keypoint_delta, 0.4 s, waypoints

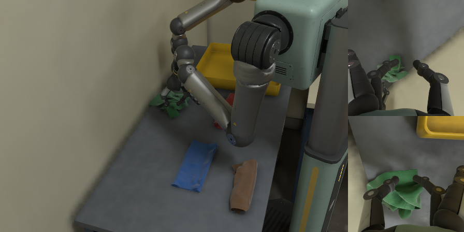R -29 957 1465, 1 100 0, 97 -1 -23, 30, tips 0 -25 145, 23 102 130, 0 23 146, -23 100 132. L -67 869 1218, -25 96 10, -92 -21 -32, 31, tips 0 25 145, 23 -103 129, 0 -23 147, -23 -103 129. Base. Camera 998, -4 61 79, 100 7 0

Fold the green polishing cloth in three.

R499523500497500501506499499t500500500i500500500m500500500r500503497 L500500501497498498505500501t500501500i500500500m500500500r500500500 B500500500
